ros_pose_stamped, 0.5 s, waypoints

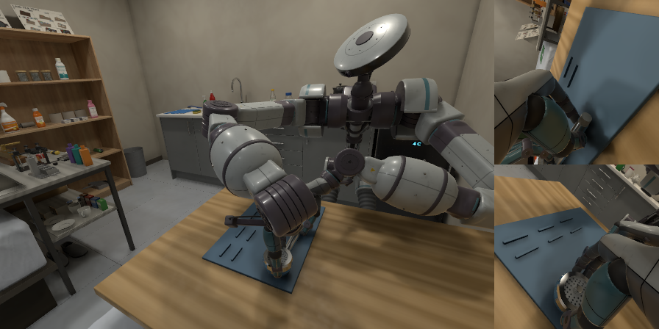R 737 -191 54, 0 1 -100, -97 -23 0, 69, tips 21 14 153, 34 103 155, 9 104 154. L 577 -168 30, 58 -9 -81, 16 99 1, 6, tips 22 -39 153, 24 -75 155, 9 -56 78. Camera 1176 -66 485, -86 -37 -36, -37 93 -7
right_pose: {position: {x: 0.7374, y: -0.1909, z: 0.0542}, orientation: {x: -0.784, y: 0.620, z: 0.002, w: 0.003}}
right_gripper: {position: 0.0690}
right_thumb: {thumb_x: 0.0214, thumb_y: 0.0140, thumb_z: 0.1530}
right_index: {index_x: 0.0337, index_y: 0.1031, index_z: 0.1545}
right_middle: {middle_x: 0.0093, middle_y: 0.1036, middle_z: 0.1542}
left_pose: {position: {x: 0.5769, y: -0.1681, z: 0.0299}, orientation: {x: 0.080, y: 0.948, z: -0.021, w: 0.308}}
left_gripper: {position: 0.0060}
left_thumb: {thumb_x: 0.0215, thumb_y: -0.0390, thumb_z: 0.1528}
left_index: {index_x: 0.0237, index_y: -0.0753, index_z: 0.1546}
left_middle: {middle_x: 0.0087, middle_y: -0.0556, middle_z: 0.0784}

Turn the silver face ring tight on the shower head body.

right_pose: {position: {x: 0.7373, y: -0.1917, z: 0.0551}, orientation: {x: -0.555, y: 0.832, z: 0.004, w: 0.003}}
right_gripper: {position: 0.0540}
right_thumb: {thumb_x: 0.0223, thumb_y: 0.0293, thumb_z: 0.1520}
right_index: {index_x: 0.0329, index_y: 0.0958, index_z: 0.1545}
right_middle: {middle_x: 0.0092, middle_y: 0.0954, middle_z: 0.1532}
left_pose: {position: {x: 0.5770, y: -0.1682, z: 0.0297}, orientation: {x: 0.080, y: 0.948, z: -0.021, w: 0.308}}
left_gripper: {position: 0.0000}
left_thumb: {thumb_x: 0.0241, thumb_y: -0.0531, thumb_z: 0.1487}
left_index: {index_x: 0.0258, index_y: -0.0621, index_z: 0.1506}
left_middle: {middle_x: 0.0087, middle_y: -0.0557, middle_z: 0.0784}
